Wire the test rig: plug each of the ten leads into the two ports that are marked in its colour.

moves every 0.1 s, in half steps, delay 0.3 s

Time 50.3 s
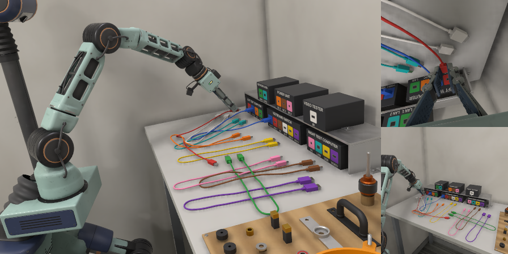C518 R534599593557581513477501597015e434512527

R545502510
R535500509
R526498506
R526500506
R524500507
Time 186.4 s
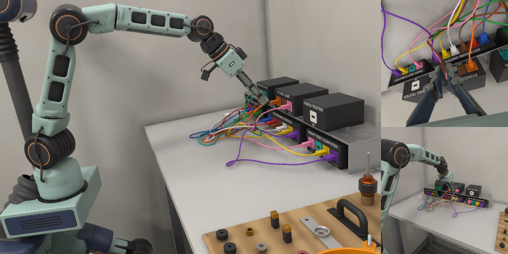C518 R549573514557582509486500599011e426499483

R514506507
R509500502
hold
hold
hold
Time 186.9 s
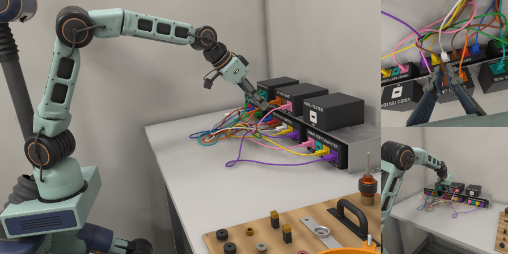C518 R551578519556581514477500597011e430501482

hold
R524500507
R548498512
R548502512
R533498509
R526498508
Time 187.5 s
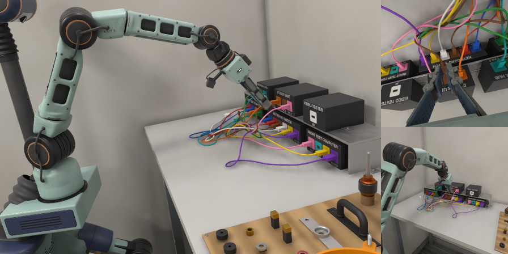C518 R557578520556582513477500597011e435504483

R526500506
R526500506e524518499
R535500509
R528502506
hold
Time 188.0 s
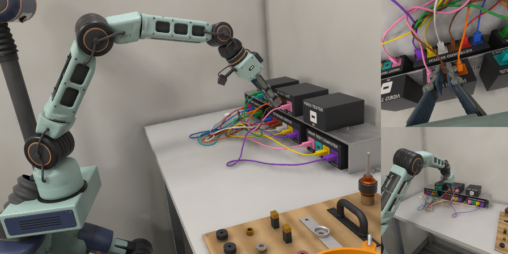C518 R562578521555582513477500597011e442508483

R519502504
hold
hold
R511502502
R502502500501500494510
R500502500501500494506
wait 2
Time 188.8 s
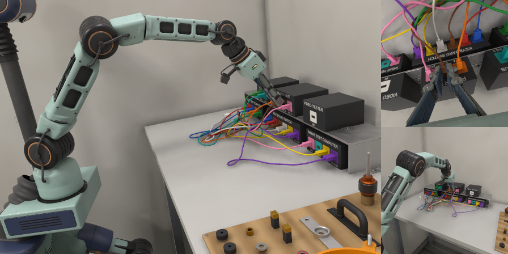C518 R563578522555582513477500597011e442509483

R498496498
R490476500
R482456510500496500490
R470456542500490500500
R465476573500484500500
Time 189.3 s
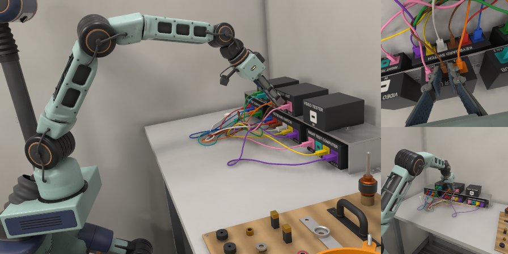C518 R562576522557581513477500597017e440507483

R460490595500478500500
R458498596500476500500
R458504596500472502500
R460506595500470502500
R460506595500470500500
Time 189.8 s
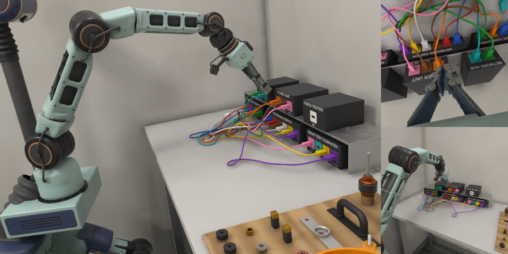C518 R554570538555581521464501593004e437504487

R460510595502470500500e517510504
R464532584502470500500
R470560568500472500500
R477578552500474500500
R484586538500478502500
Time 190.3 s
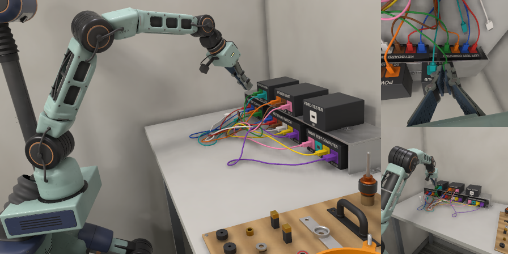C518 R543574566546581536438500578004e440507489

R489578525502484502500
R492560518502490500500
R496530509500494500500
hold
R500498500500500500500
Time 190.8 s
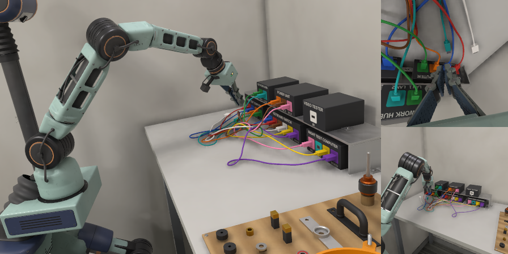C518 R538594576538581544425500566004e448513489

hold
R500502500500502500500
R498516500500508500500
R496528501500514500500
R496532501500512500500
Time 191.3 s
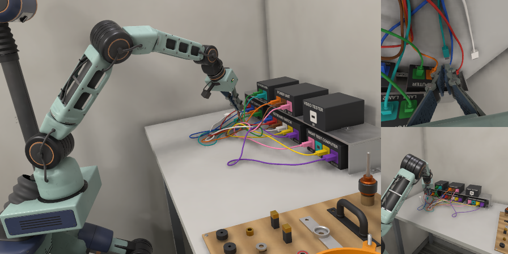C518 R538595577538581544424500565004e449514490

R496526501500506500518
R495516503
R494506508
R494502508
R493502506
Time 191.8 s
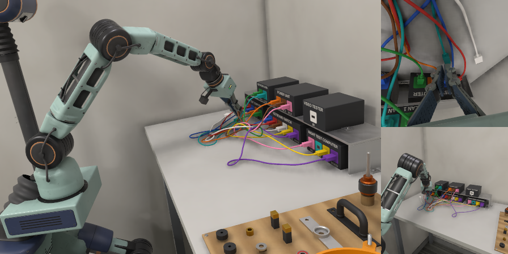C518 R537602577541581541430500571016e448513493

R494508501
R493516497
R492516494
R492510494
R497506495
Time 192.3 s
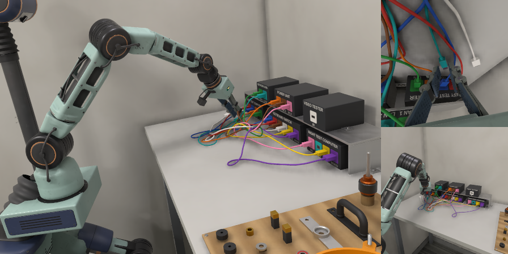C518 R535604578541581541430500571022e447512494

R500502498
hold
hold
R500500500500500500478
hold
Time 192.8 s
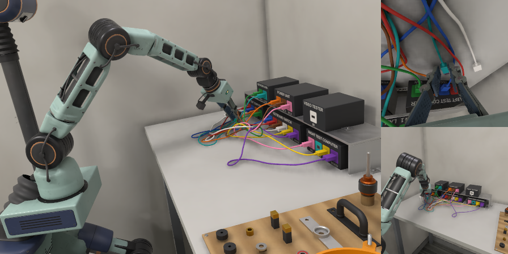C518 R534605577541581541430500571022e447512494

hold
R500500500
hold
hold
R497488497
R492466490
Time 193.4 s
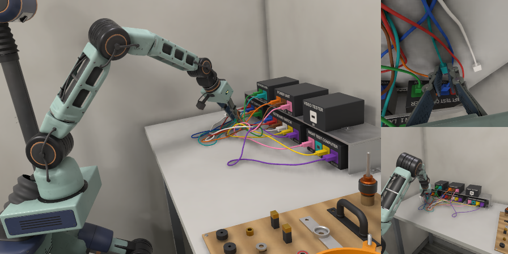C518 R534605577541581541430500571014e447512494

R480450474500502500500
R464444457500506500500
R451444439500510500500
R452450431498514500500
R462460421498518502500
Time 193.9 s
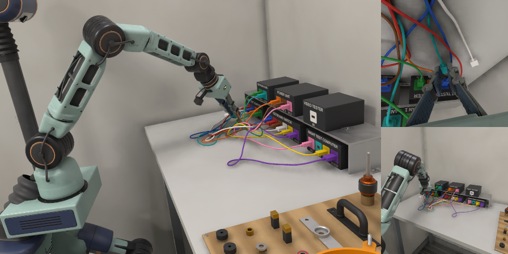C518 R530596572543581540431500573014e439506490

R472466412500522502500
R483474405500524502500
R491480404498524502500
R501486403498524500500
R511492403498524500500
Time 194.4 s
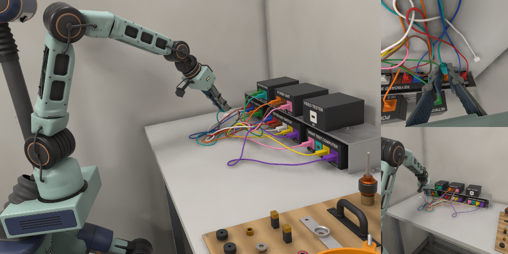C518 R520585552549581534443500582014e416495485

R519496401500524500500
R525498402500524500500
R525500402498522500500e498500484
R527502404498520500500e507504478
R534508404498516500500e515506476
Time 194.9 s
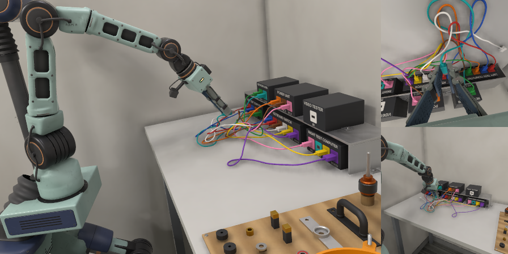C518 R522583526554581522463500593014e407492486

R539512409498510500500
R541516411
R542518413500502498500
R537516426
R527512445
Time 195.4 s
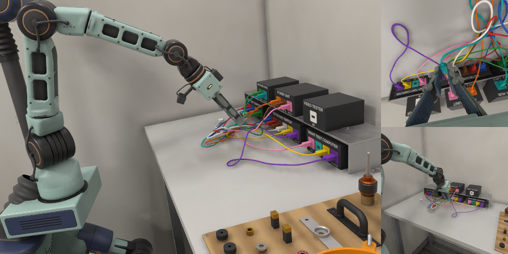C518 R531585501556582513476500597014e412495477

R518506463
R509504484
hold
hold
hold
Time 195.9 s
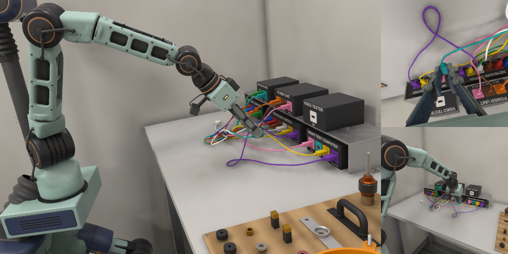C518 R538588485557581514477500597014e417498469

R520504487
R539510475
R554516467
R560516464
R561520462
